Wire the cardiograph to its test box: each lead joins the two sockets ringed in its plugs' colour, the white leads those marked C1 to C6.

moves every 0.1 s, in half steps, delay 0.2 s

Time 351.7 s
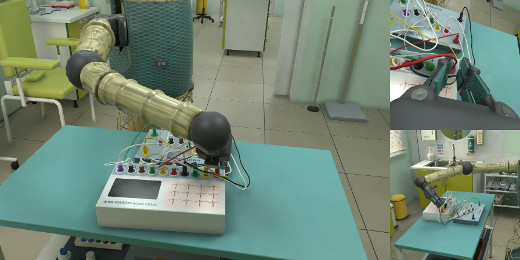C528 R513625448514573567598500479019e421578495

R467448454488506504540
R467448454485508505540
R471454460488508504539
R476464469490506503500
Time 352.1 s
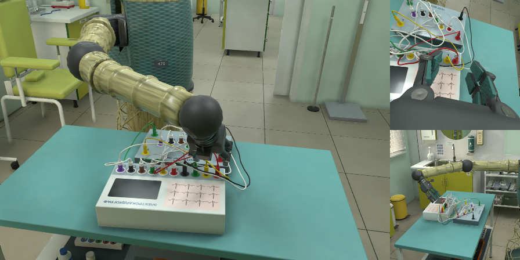C528 R507614438516578560597500475082e420570495

R483476478493502501500
R491484485495502502500
R496492494
hold
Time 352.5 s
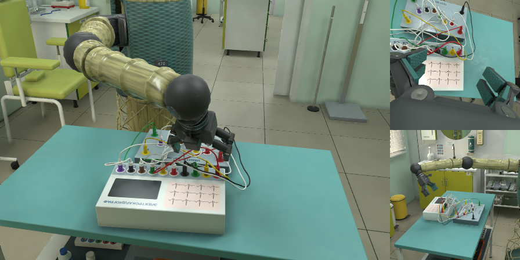C528 R502607432517582554596500471112e419566496

R500500500
hold
hold
hold
